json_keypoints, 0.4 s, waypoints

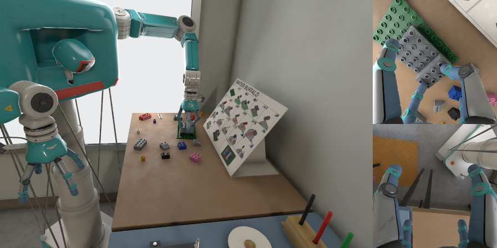R 272 -201 110, 0 1 -100, 0 100 1, 126, tips 0 -73 123, 72 0 123, 0 72 123, -72 0 123. L 342 379 66, -1 -2 -100, 87 49 -1, 37, tips 0 21 124, 75 0 122, 0 -29 125, -76 0 122. Base. Camera 738 -415 478, -41 81 -42, 88 48 6
{"right": {"points": [271.8, -201.9, 230.2, 272.0, -273.7, 109.4, 271.9, -127.6, 110.9], "thumb": [0.0, -72.6, 123.2], "index": [72.4, 0.0, 123.3], "middle": [0.0, 72.4, 123.3], "ring": [-72.4, 0.0, 123.3]}, "left": {"points": [342.9, 380.7, 185.8, 366.7, 392.5, 65.4, 317.3, 364.6, 66.2], "thumb": [0.0, 21.4, 123.7], "index": [75.5, 0.0, 121.6], "middle": [0.0, -28.7, 125.1], "ring": [-76.1, 0.0, 121.8]}, "base": [0.0, 0.0, 0.000]}

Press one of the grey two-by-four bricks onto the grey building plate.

{"right": {"points": [272.1, -201.8, 230.6, 272.3, -273.7, 109.8, 272.2, -127.6, 111.3]}, "left": {"points": [341.0, 379.2, 186.5, 359.0, 387.6, 66.3, 322.6, 367.2, 66.7], "thumb": [0.0, -13.9, 99.0], "index": [75.6, 0.0, 121.1], "middle": [0.0, 21.9, 85.7], "ring": [-75.7, 0.0, 122.0]}, "base": [0.1, 0.0, 0.000]}
